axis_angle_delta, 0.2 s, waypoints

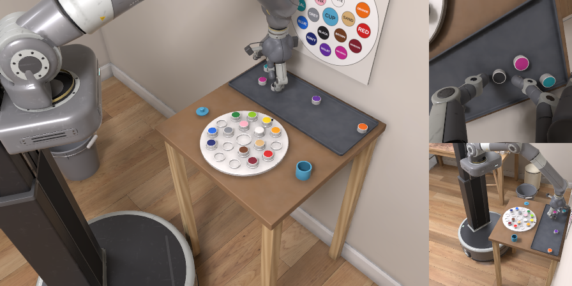R 677 246 840, 0 2 -100, 0 100 2, 42, tips 0 -34 176, 30 125 157, 0 32 178, -30 125 157. Base. Camera 312 -786 1687, 10 69 -72, 98 -21 -7

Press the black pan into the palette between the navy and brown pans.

position: 0.2 0.0 -1.0; rotation: 0.86 -0.48 -0.17 0.2; gripper: 2.0; thumb: 0.0 1.2 0.0; index: 0.0 -0.1 0.1; middle: 0.0 -1.2 0.0; ring: 0.0 0.0 0.0
base: 0.0 0.0 -0.1
